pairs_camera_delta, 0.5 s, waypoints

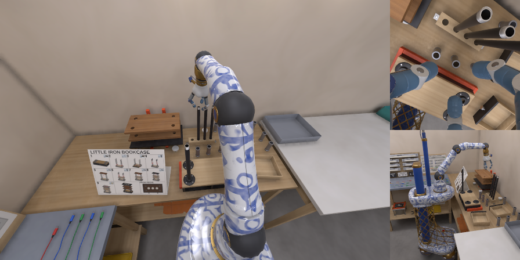R 27 -142 741, -4 56 83, 99 -9 10, 43, tips 0 -29 146, 26 15 146, -26 15 146. Base. Head -6 46. Camera 1609, 0 -70 -72

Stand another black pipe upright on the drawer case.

position x=+0 y=-19 z=+105 rotation rx=+1.5 ry=+1.0 rz=+1.8 grip=+1 thumb thumb_x=+0 thumb_y=+0 thumb_z=+0 index index_x=+0 index_y=-1 index_z=+0 middle middle_x=+0 middle_y=+1 middle_z=+0 | base forward=+0 left=+0 turn_left=+0.0
